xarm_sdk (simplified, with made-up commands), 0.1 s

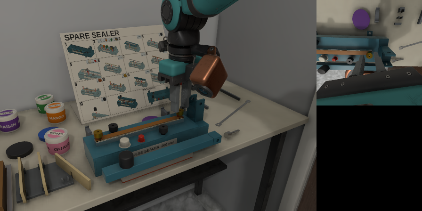R 563 107 99, 0 0 -100, 47 -88 0, 27. Camera 33 313 379, 86 -24 -45, -27 -96 0
arm.set_servo_cartesian([562.9, 107.2, 98.5, -179.9, 0.2, 27.9])
arm.set_gripper_position(212)

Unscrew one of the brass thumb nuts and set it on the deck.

arm.set_servo_cartesian([562.2, 107.3, 87.4, -179.9, 0.2, 27.9])
